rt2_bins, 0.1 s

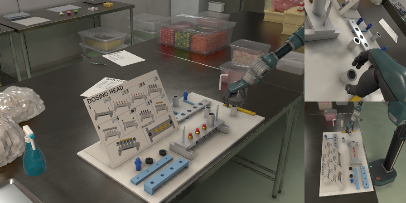R 418 -281 76, -1 0 -100, 94 34 -1, 49, tips 15 14 125, 23 78 125, 6 78 125, -10 41 66, -22 39 60. Base. Camera 63 1232 861, 43 -78 -45, -88 -47 -1

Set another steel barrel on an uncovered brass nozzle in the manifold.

0 127 128 125 128 128 128 147 128 128 128 128 127 128 128 127 128 128 128 128 128 128 128 128 128 128
